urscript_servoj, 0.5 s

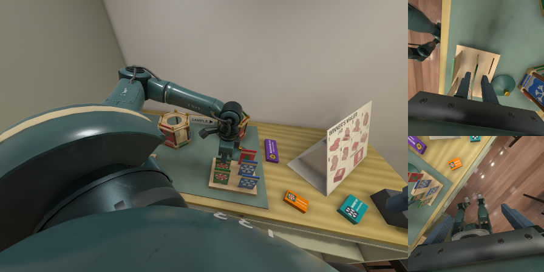R joints 119 41 -88 119 -60 97 -99, 330 -125 398, 0 0 -100, 0 -100 0, 110. L joints 85 64 -100 122 -100 79 6, 372 259 149, 0 0 -100, 80 61 0, 25. Torso joints 481. Base. Head 48 44. Camera 84 61 593, 48 54 -69, 74 -67 0
servoj([2.0844, 0.7094, -1.5362, 2.0825, -1.0467, 1.6930, -1.7282]) # right
rq_move(0) # right
servoj([1.4843, 1.1194, -1.7507, 2.1250, -1.7434, 1.3728, 0.1061]) # left
rq_move(198) # left
set_torso([0.481])
set_base([0.000, 0.000, 0.0000])
set_head([0.8384, 0.7662])

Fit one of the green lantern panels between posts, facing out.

servoj([1.4754, 1.1162, -1.7543, 2.1206, -1.7541, 1.3652, 0.1074]) # left
rq_move(255) # left
